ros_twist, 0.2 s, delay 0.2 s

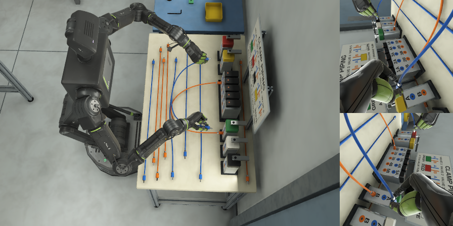R 585 -192 162, 78 -19 -59, 24 97 0, 2, tips 14 33 125, 16 55 126, 7 45 62, -11 43 56, -22 42 50. L 586 214 160, 78 19 -60, -24 97 1, 1, tips 15 -35 124, 16 -57 126, 6 -45 63, -10 -43 56, -22 -41 51. Base. Camera 449 -786 1607, -3 42 -91, 100 4 -1

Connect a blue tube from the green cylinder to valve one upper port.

right_twist: {linear: {x: 0.074, y: 0.019, z: -0.042}, angular: {x: 0.03, y: -0.03, z: 0.38}}
right_gripper: {position: 0.000}
right_thumb: {thumb_x: -0.001, thumb_y: -0.027, thumb_z: 0.013}
right_index: {index_x: -0.007, index_y: 0.028, index_z: 0.013}
right_middle: {middle_x: 0.000, middle_y: 0.000, middle_z: 0.000}
right_ring: {ring_x: 0.000, ring_y: 0.000, ring_z: 0.000}
right_little: {little_x: 0.000, little_y: 0.000, little_z: 0.000}
left_twist: {linear: {x: 0.078, y: -0.145, z: -0.035}, angular: {x: -0.01, y: -0.03, z: -0.39}}
left_gripper: {position: 0.000}
left_thumb: {thumb_x: 0.000, thumb_y: 0.000, thumb_z: 0.000}
left_index: {index_x: 0.000, index_y: 0.000, index_z: 0.000}
left_middle: {middle_x: 0.000, middle_y: 0.000, middle_z: 0.000}
left_ring: {ring_x: 0.000, ring_y: 0.000, ring_z: 0.000}
left_little: {little_x: 0.000, little_y: 0.000, little_z: 0.000}
cmd_vel: {linear: {x: 0.000, y: 0.000}, angular: {z: 0.00}}
